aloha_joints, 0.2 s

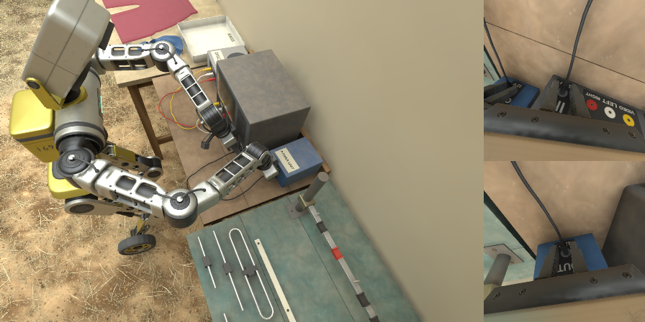R joints 89 42 -96 72 -98 60 -156, 630 -272 851, 42 7 -91, -15 99 0, 22. L joints 93 -8 -104 66 -104 62 -91, 531 -140 849, 41 -19 -89, -9 97 -24, 22. Torso joints 323. Base. Camera 314 -667 1732, 22 46 -86, 95 -31 7
[1.630, -0.136, -1.809, 1.156, -1.810, 1.080, -1.596, 0.20, 1.556, 0.740, -1.676, 1.250, -1.715, 1.049, -2.728, 0.20, 0.323, 0.000, 0.000, 0.000]

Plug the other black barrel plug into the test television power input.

[1.663, -0.129, -1.787, 1.177, -1.790, 1.108, -1.596, 0.20, 1.586, 0.757, -1.667, 1.278, -1.707, 1.083, -2.724, 0.20, 0.323, 0.000, 0.000, 0.000]
